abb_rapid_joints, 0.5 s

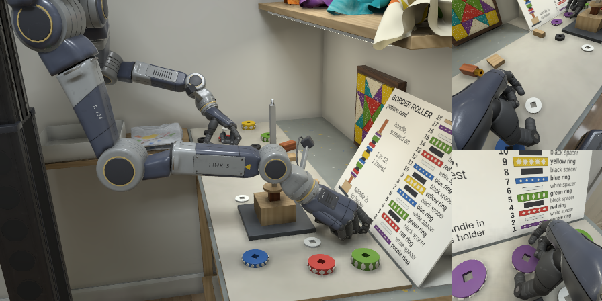R joints 16 24 -11 60 2 -38 44, 637 -263 14, 30 36 -88, 77 -64 0, 38, tips 16 11 113, 15 83 115, 6 44 75, -10 40 66, -22 39 60. L joints 84 47 -106 85 90 -48 -25, 422 208 46, -20 -43 -88, -90 43 0, 27, tips 16 -18 106, 16 -76 108, 7 -44 74, -10 -40 66, -22 -39 59. Torso joints 647. Base. Camera 290 -1111 544, 10 93 -35, 99 -13 -5
T_ROB_R: MoveAbsJ [15.7,24.0,-10.5,59.6,2.5,-37.8,43.9], vmax, fine, tool0;
T_ROB_R: g_MoveTo 37.9;
T_ROB_R: Set_thumb [15.6,10.7,113.4];
T_ROB_R: Set_index [15.5,83.3,115.0];
T_ROB_R: Set_middle [6.4,44.0,74.6];
T_ROB_R: Set_ring [-10.0,39.7,66.5];
T_ROB_R: Set_little [-21.7,38.8,60.0];
T_ROB_L: MoveAbsJ [84.3,47.3,-106.0,84.6,89.6,-47.5,-24.9], vmax, fine, tool0;
T_ROB_L: g_MoveTo 27.1;
T_ROB_L: Set_thumb [15.8,-17.7,106.4];
T_ROB_L: Set_index [16.1,-75.5,107.9];
T_ROB_L: Set_middle [6.6,-43.9,73.8];
T_ROB_L: Set_ring [-9.9,-40.4,66.0];
T_ROB_L: Set_little [-21.5,-38.9,59.5];
Set_torso [647.2];
Set_base [0.0,0.0,0.0];

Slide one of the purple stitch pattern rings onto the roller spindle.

T_ROB_R: MoveAbsJ [15.7,23.9,-10.5,59.1,2.4,-37.6,43.9], vmax, fine, tool0;
T_ROB_R: g_MoveTo 32.2;
T_ROB_R: Set_thumb [15.0,14.2,111.5];
T_ROB_R: Set_index [15.5,77.6,110.8];
T_ROB_R: Set_middle [6.4,44.0,73.5];
T_ROB_R: Set_ring [-10.0,40.2,65.5];
T_ROB_R: Set_little [-21.3,38.8,60.2];
T_ROB_L: MoveAbsJ [84.4,47.3,-106.0,84.7,89.6,-47.5,-24.8], vmax, fine, tool0;
T_ROB_L: g_MoveTo 27.2;
T_ROB_L: Set_thumb [15.8,-17.6,106.9];
T_ROB_L: Set_index [15.8,-75.2,107.4];
T_ROB_L: Set_middle [6.6,-43.7,73.6];
T_ROB_L: Set_ring [-10.0,-40.4,66.1];
T_ROB_L: Set_little [-20.9,-39.3,59.3];
Set_base [0.1,0.0,0.0];
